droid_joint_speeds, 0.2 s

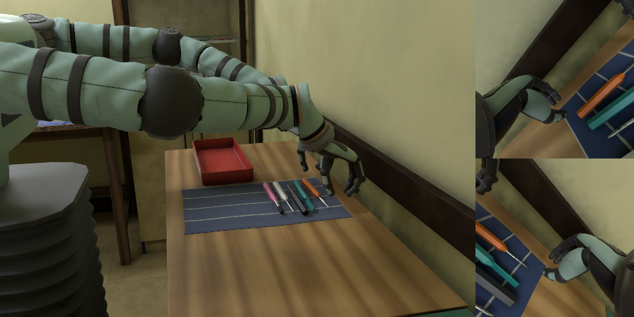R joints 84 31 -76 60 71 -65 76, 692 -93 854, 0 1 -100, 100 0 0, 19, tips 13 23 104, 18 55 105, 3 55 105. L joints 92 29 -96 54 80 -53 76, 698 92 838, 0 0 -100, -100 0 0, 20, tips 13 -23 105, 18 -56 105, 3 -55 105. Torso joints 217. Base. Camera 388 -829 1191, 13 94 -32, 99 -15 -3

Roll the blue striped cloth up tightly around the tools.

[-0.07, -0.18, 0.01, -0.38, -0.02, 0.21, -0.27, 0.77, 0.000, 0.000, 0.000, 0.000, 0.000, 0.000, 0.000, 0.000, 0.000, 0.00, 0.00, 0.00, 0.00, -0.01, 0.00, 0.00, 0.75, 0.000, 0.000, 0.000, 0.000, 0.000, 0.000, 0.000, 0.000, 0.000, 0.000, 0.000, 0.000, 0.00]
